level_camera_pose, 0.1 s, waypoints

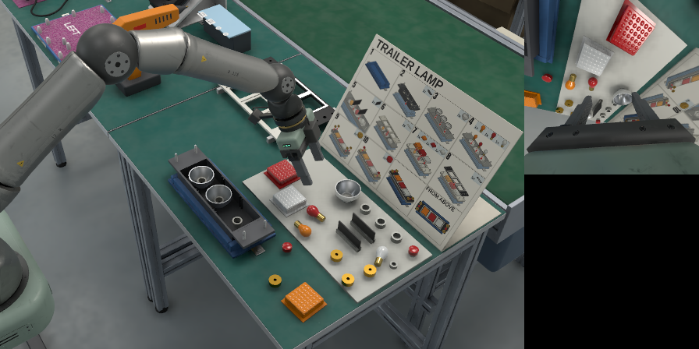R 117 988 1020, 37 92 -15, 36 0 93, 72. Base. Camera 1089, 1 70 71, 100 -1 0
R529747505537592485536500593072 B500500500

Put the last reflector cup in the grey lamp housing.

R544749507537591484541499591072 B500499500
